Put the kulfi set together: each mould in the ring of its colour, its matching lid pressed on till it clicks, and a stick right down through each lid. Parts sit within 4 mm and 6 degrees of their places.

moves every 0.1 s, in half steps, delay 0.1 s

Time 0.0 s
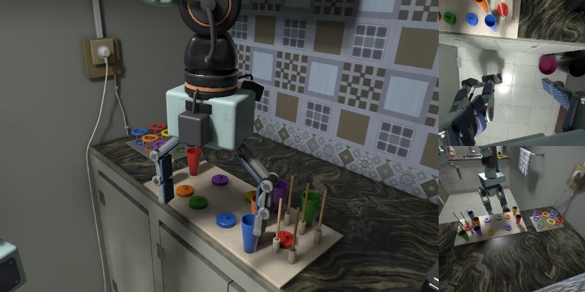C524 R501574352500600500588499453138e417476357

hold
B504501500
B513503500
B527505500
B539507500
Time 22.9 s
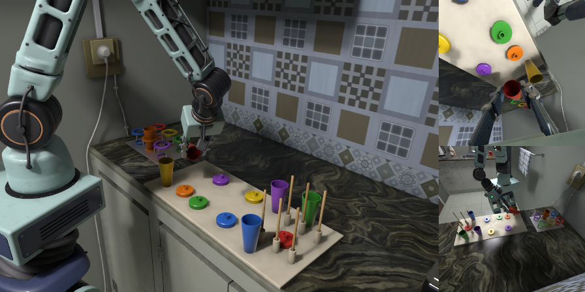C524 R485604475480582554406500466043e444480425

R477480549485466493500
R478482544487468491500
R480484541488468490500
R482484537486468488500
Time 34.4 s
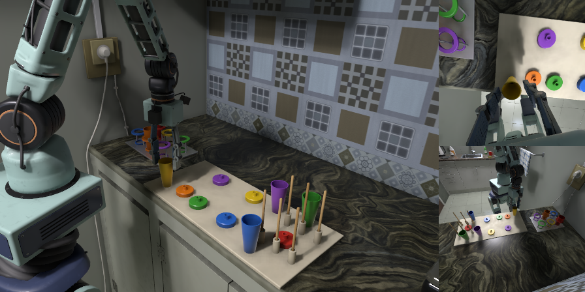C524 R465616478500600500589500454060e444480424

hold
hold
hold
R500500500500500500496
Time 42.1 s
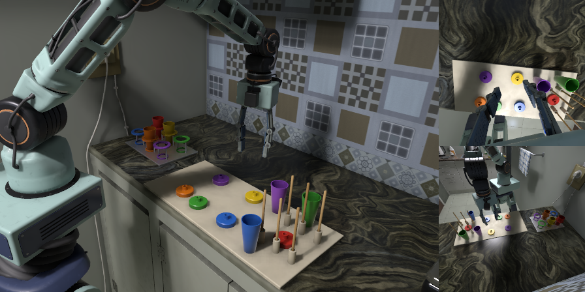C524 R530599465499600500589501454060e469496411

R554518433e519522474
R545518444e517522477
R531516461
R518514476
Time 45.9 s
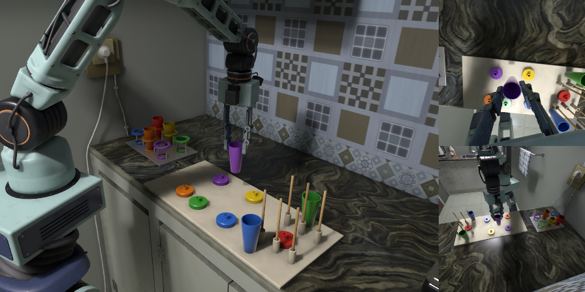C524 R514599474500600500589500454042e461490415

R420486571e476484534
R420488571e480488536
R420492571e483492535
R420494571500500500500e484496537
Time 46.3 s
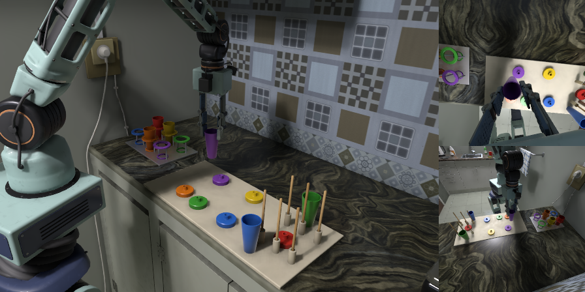C524 R496595490500600500589500454042e456486422

R420494571e487498539
R419496570e489500541
R419498570e492504543
R420502571
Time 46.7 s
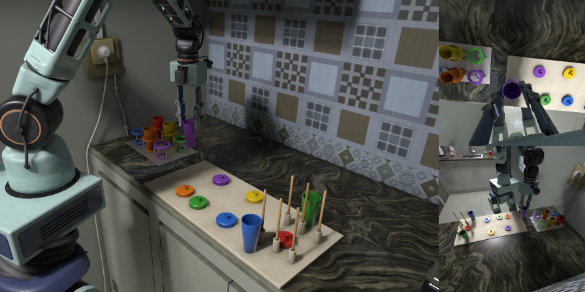C524 R479594506501600500589499454042e453485431

R420506571
R424510567
R436514556
R452518543
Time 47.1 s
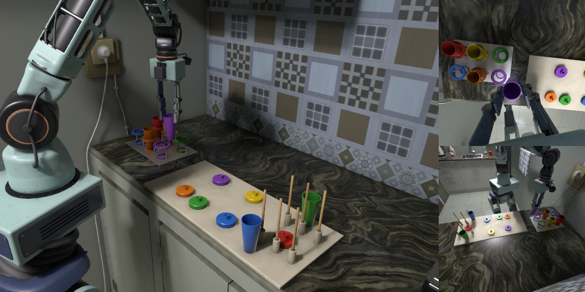C524 R461595521500600499589499454042e451488443

R472520526
R485518514
R493510505
hold
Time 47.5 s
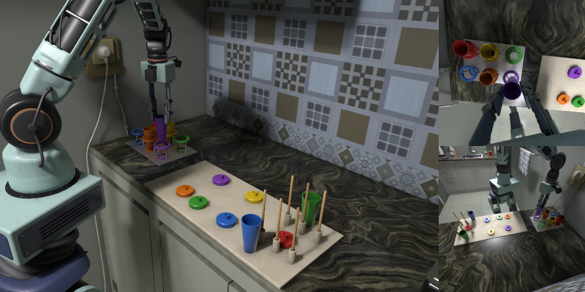C524 R454600528500600500589500454042e451490450

R501500498
hold
hold
hold
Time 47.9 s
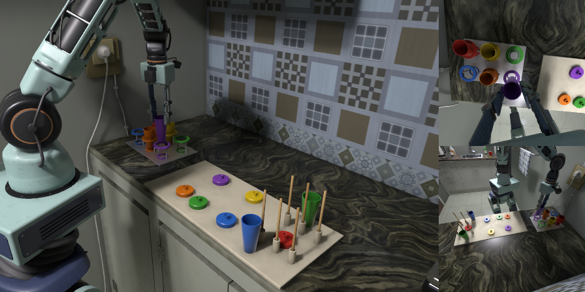C524 R454600528500600500589500454042e451490450

R499510502e510508503
R499524502
R502544501
R500558500
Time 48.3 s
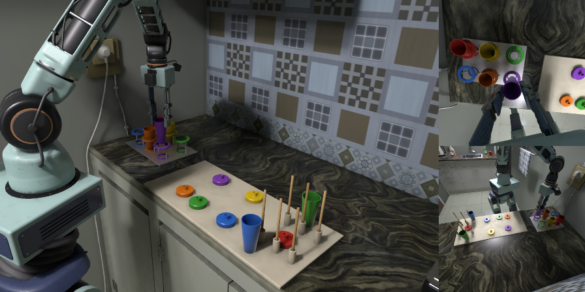C524 R454604528500600500589500454042e452492450

R499556502
R500546500
R500532500
R500520500
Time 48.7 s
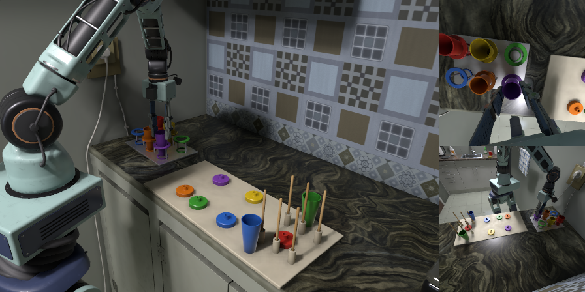C524 R454615528500600500589500454042e455496455

hold
hold
R500502500500500500514
hold
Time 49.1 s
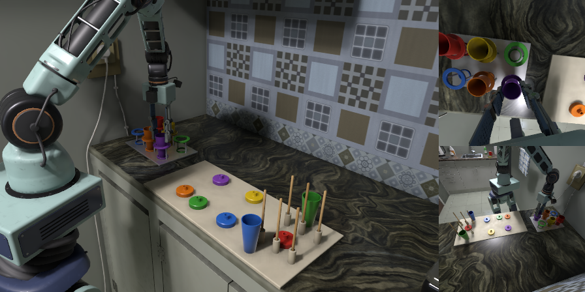C524 R454617528500600500589500454042e455497456

hold
hold
R498496499
R500488500
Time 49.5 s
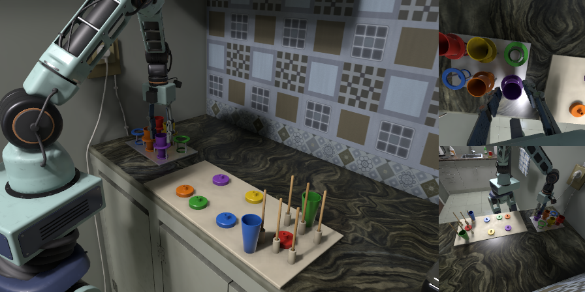C524 R454617528500600500589500454056e455497456

R500474500
R501450498
R504430495e488474468
R527428478e493472452
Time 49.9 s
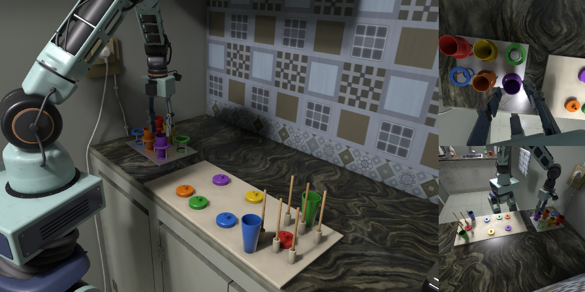C524 R454609528500600500589500454056e454494454

R552440455
R571458439
R576472433499502502500
R579482433
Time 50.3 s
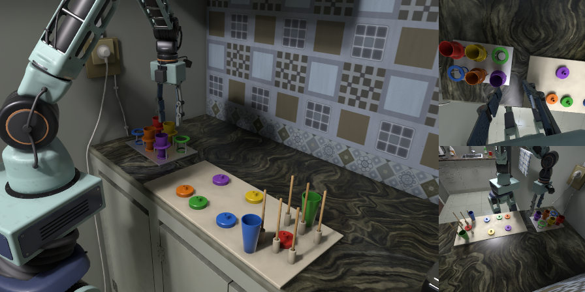C524 R466597518500600500589500454056e452488442

R580488431500502500504e507492448
R581492430e510494451
R578494430498502499500e510496458
R579496433
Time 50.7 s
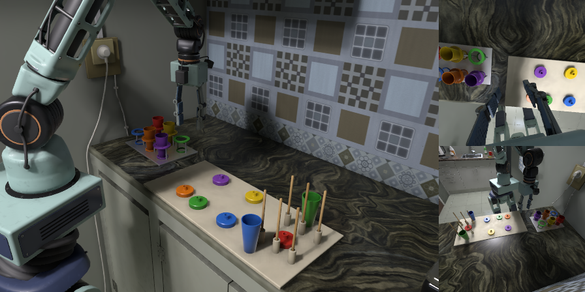C524 R483594502499600501588501453060e453486430

R579496433498502499500
R579498433500504500500
R580500429
R580502429498504499500e521514466
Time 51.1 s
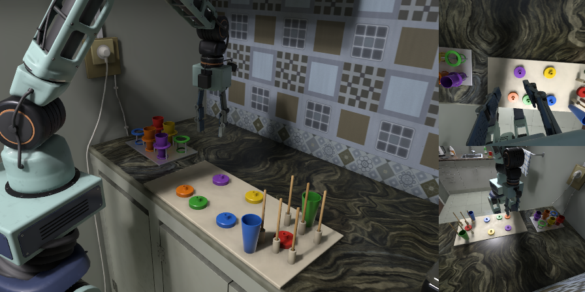C524 R500593487499600501587501451060e455486422

R580502431
R580504431
R581504430500502500500
R580506431500504500500
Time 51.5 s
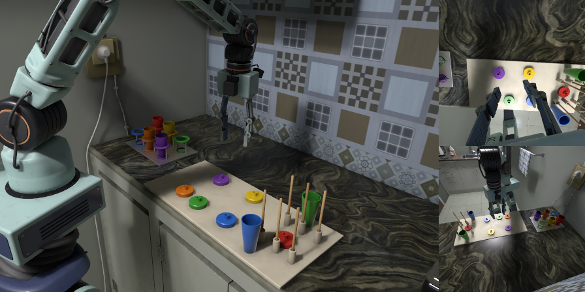C524 R518594471500600500586500450060e460489414

R580508431
R579508433498502499500e532530472
R581508430e535534472
R580510431501502498500e534536476
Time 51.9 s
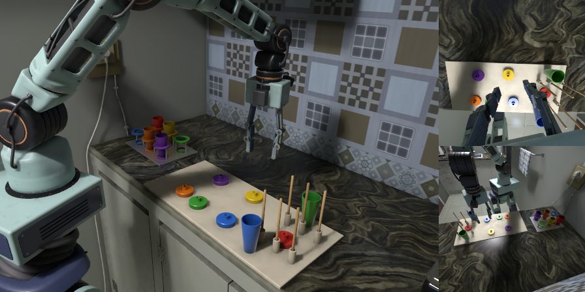C524 R535596456499600500585501448060e467495408

R580512431e534540479
R579514433498502499500e537544482
R572516438498502499500
R561516447
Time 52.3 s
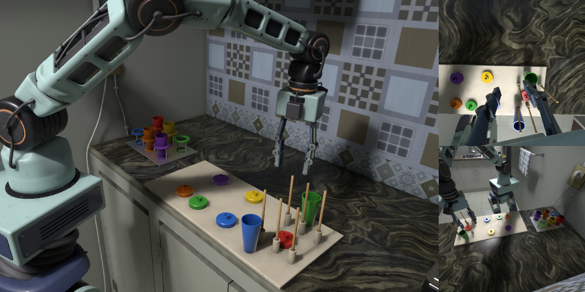C524 R552598440499600500585501447060e476504404

R549516458
R531516474
R517514486
R507506495
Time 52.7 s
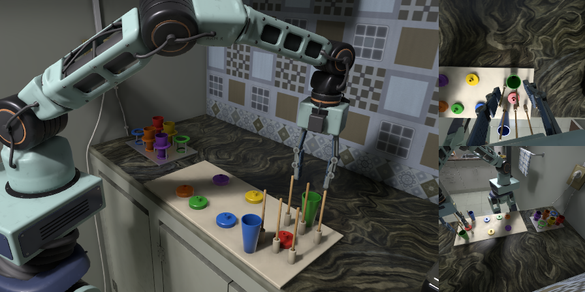C524 R561602432499600500585501447060e481512402

hold
R500500500
hold
R500502500
R500508500
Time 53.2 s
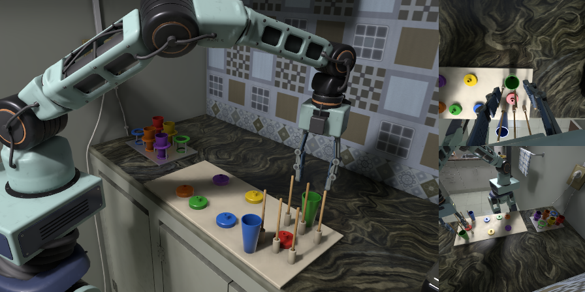C524 R562602432500600500585500447060e482513402

R503518500
R503534500
R500546500
R500546500
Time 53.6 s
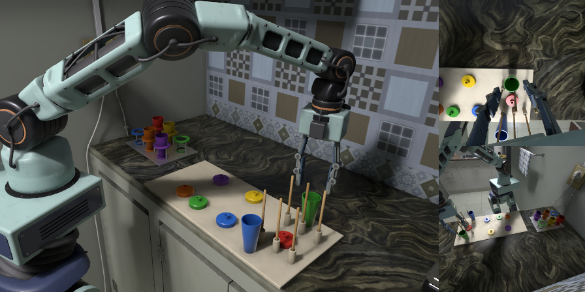C524 R562606432500600500584500447060e483515402

R500540500
R500528500
R500516500
R500506500
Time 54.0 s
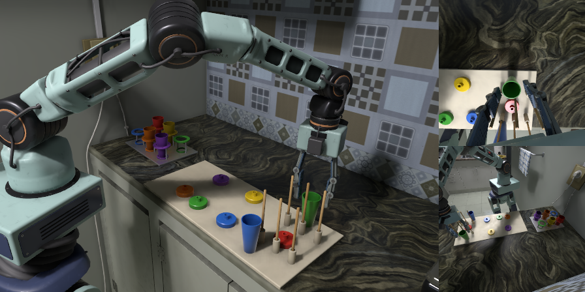C524 R562615432500600500585500447060e485518402

hold
hold
R500500500500500500480
hold
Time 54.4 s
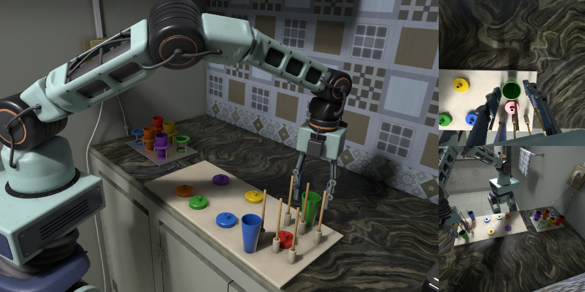C524 R562616432500600500585500447060e485518402

hold
hold
hold
hold
R497490503500500500497
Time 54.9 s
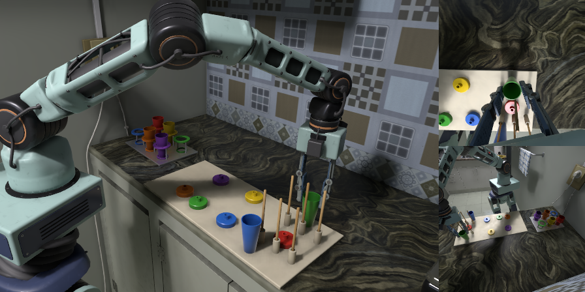C524 R562616432500600500585500447042e485518402

R492478509e491488495
R478464526
R461458543
R447460562
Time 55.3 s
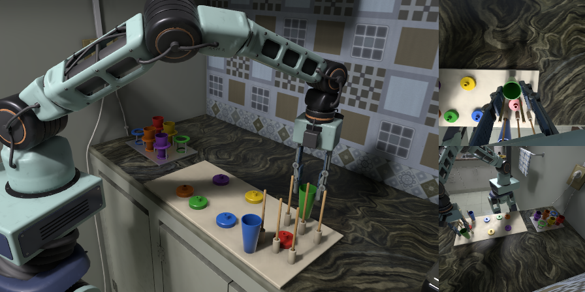C524 R559610436500600500585500447042e483515402

R438466573
R434472577
R431476580e472464526
R431480580e475470526
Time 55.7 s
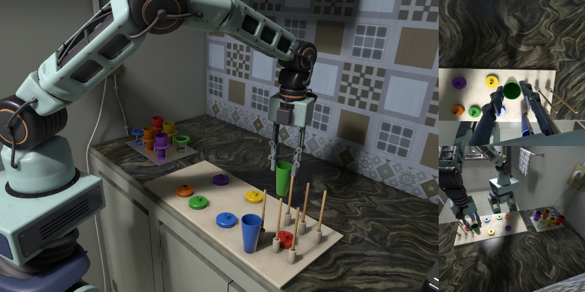C524 R545603452500600500585500447042e476504407

R432484579e477472530
R432486579e478476531
R432488579e480480533
R432488579e481482534
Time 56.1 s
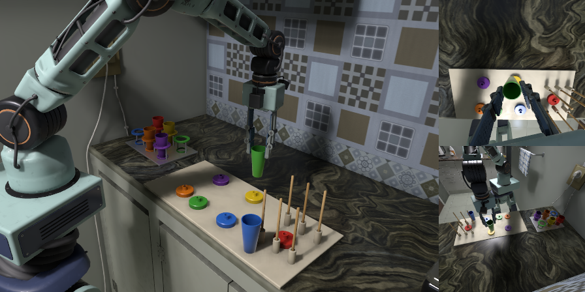C524 R530600470500600500585500447042e471498414

R432490579e482486537
R431492580e483488538
R432494579e485492539
R432492579e486494541
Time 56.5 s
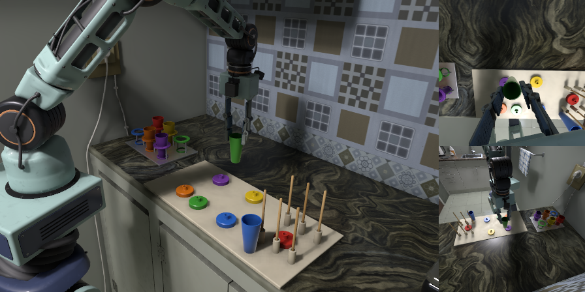C524 R515598488500600500585500447042e466494422

R429494579e488496542
R432496579e491500545
R432498579e491504548
R431498580e491506550
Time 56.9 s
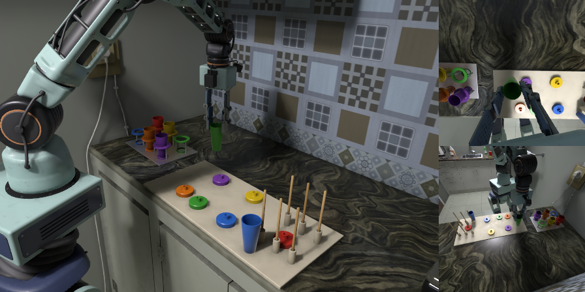C524 R501597505500600500584500447042e464493432

R431498580e491508550
R433500582e491512553
R433502582e489516556
R432504579e489518556
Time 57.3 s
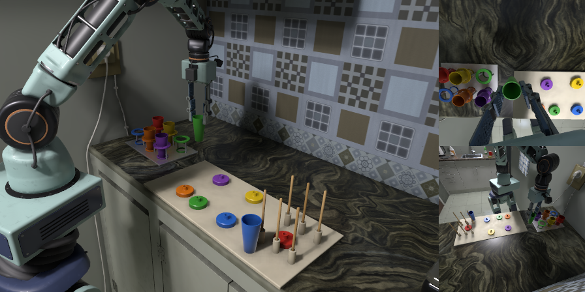C524 R486597523500600500585500447042e461495443

R436508574e489520556
R447510562e490520549
R457512550e492518540
R473510532e495514527
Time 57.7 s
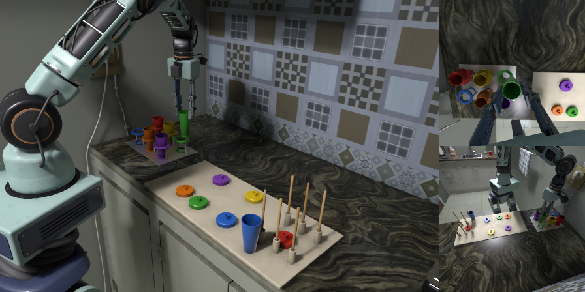C524 R473598538500600500584500447042e459500456

R486510517e498508514
R495506506
R499502502
hold
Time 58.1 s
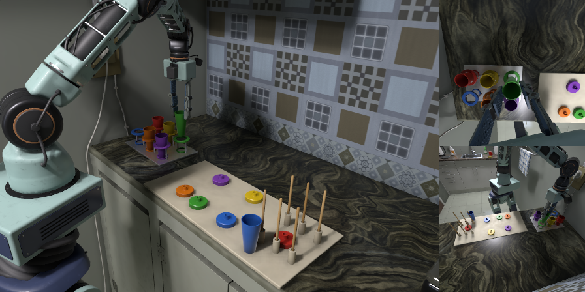C524 R470600542500600500584500446042e458502460

hold
R498512499
R500526497
R501544498
R502556501
